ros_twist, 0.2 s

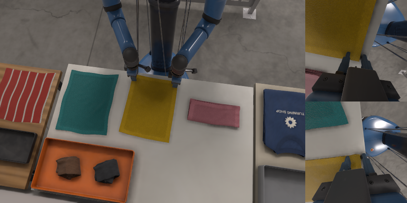R 271 -116 855, 2 0 -100, -100 -1 -2, 37. L 280 123 855, 3 0 -100, -100 0 -3, 37. Base. Camera 801 85 2039, -31 -6 -95, -15 99 -1

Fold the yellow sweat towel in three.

right_twist: {linear: {x: 0.000, y: 0.000, z: -0.002}, angular: {x: 0.00, y: -0.04, z: 0.00}}
right_gripper: {position: 0.031}
left_twist: {linear: {x: 0.000, y: 0.000, z: 0.000}, angular: {x: 0.00, y: 0.01, z: 0.00}}
left_gripper: {position: 0.031}
cmd_vel: {linear: {x: 0.000, y: 0.000}, angular: {z: 0.00}}
